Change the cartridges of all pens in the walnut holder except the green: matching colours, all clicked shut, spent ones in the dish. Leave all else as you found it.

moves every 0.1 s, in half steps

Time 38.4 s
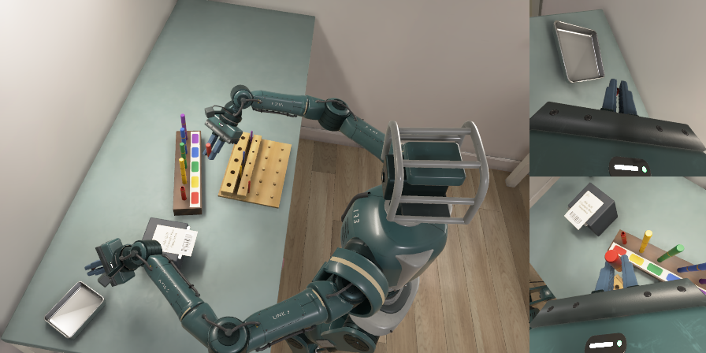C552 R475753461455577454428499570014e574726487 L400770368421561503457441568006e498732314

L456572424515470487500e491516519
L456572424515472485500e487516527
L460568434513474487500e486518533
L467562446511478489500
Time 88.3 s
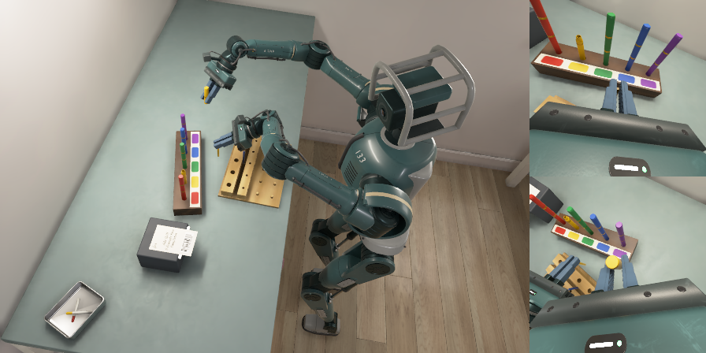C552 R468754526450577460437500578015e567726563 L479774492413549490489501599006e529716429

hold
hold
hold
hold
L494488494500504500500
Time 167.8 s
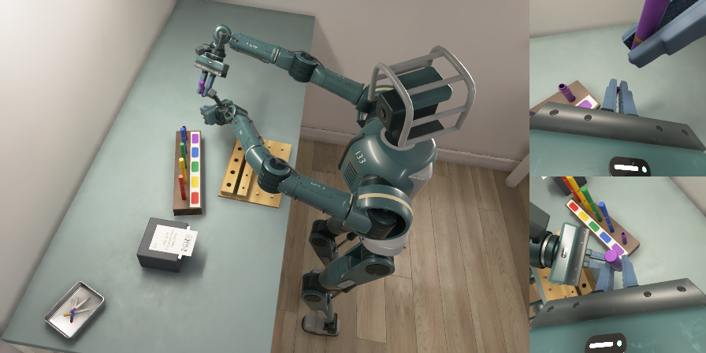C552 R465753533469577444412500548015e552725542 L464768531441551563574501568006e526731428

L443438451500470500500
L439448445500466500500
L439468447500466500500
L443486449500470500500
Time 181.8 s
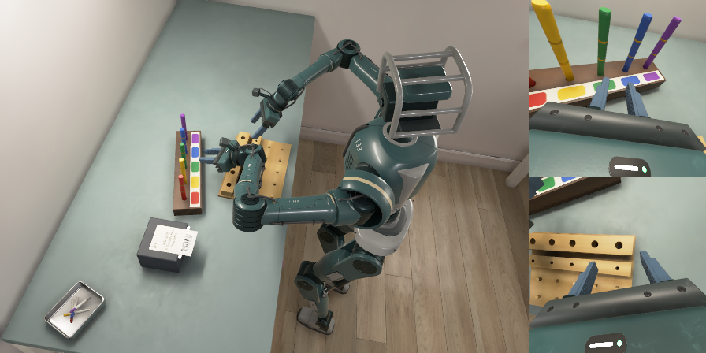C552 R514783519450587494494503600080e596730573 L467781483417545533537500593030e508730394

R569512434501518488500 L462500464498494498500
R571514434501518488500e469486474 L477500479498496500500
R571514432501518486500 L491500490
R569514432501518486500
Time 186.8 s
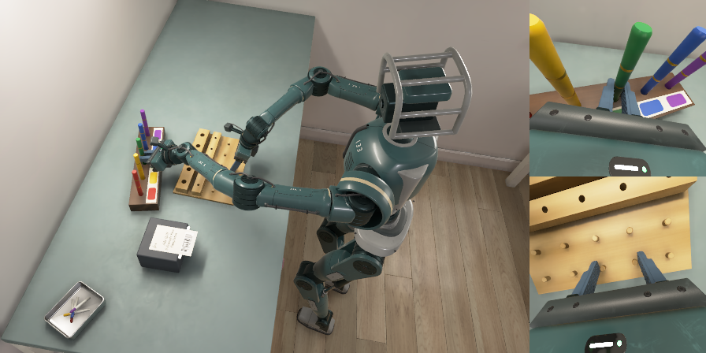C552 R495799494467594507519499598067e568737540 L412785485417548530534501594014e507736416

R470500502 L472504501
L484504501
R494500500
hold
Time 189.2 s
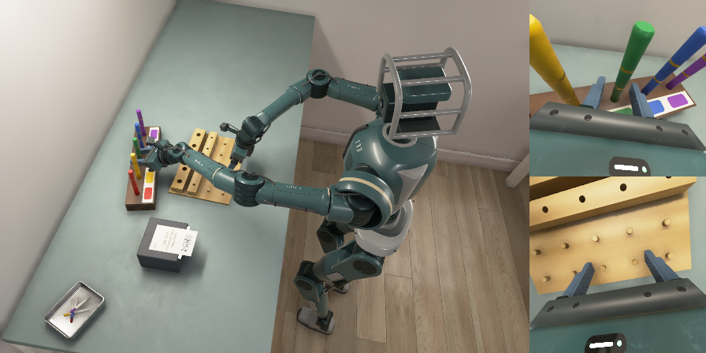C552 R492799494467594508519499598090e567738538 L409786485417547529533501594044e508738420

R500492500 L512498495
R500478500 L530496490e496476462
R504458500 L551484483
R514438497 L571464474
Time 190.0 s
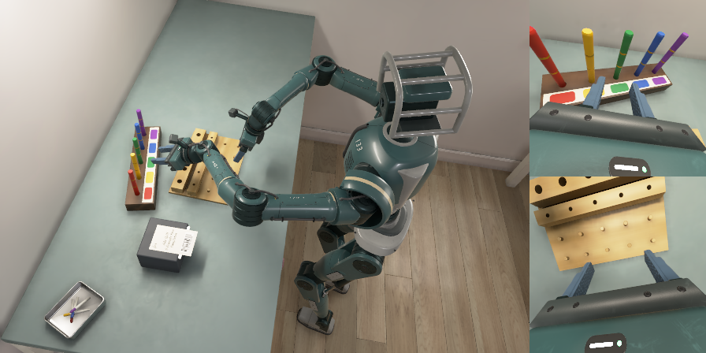C552 R499780492466594507519499598090e570726543 L430774478417547529533501594044e509725395

R552444489 L561434479
R534464492 L543452484
R518482497 L524472491500500500500
L510488497
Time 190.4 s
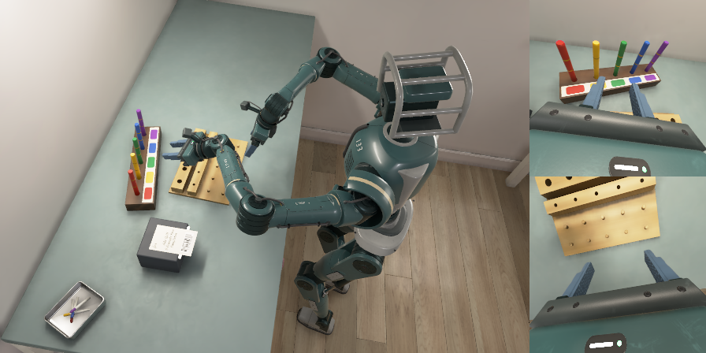C552 R509769491466594507519499598090e573721546 L442761473416547529533501594044e511719387

hold
hold
hold
hold
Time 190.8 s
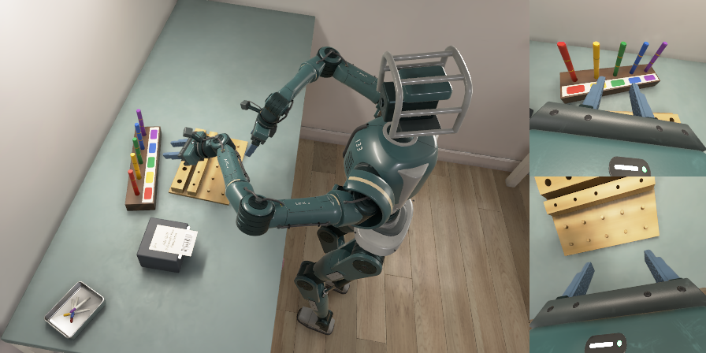C552 R509769491467594507519499598090e573720546 L442761473416547529533501594044e511719387

R500500500
hold
hold
hold
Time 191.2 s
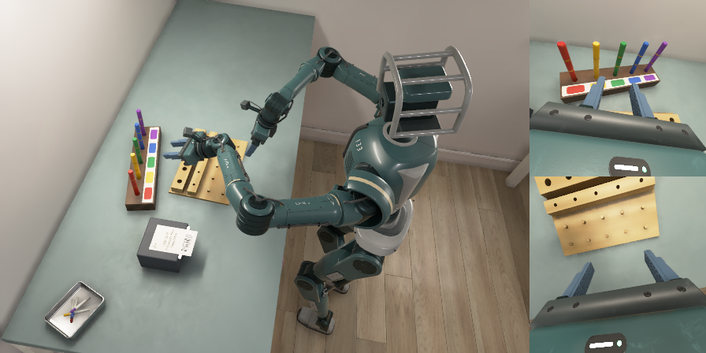C552 R509769491467594507519499598090e573721546 L442761473417547529533501594044e511719387

done
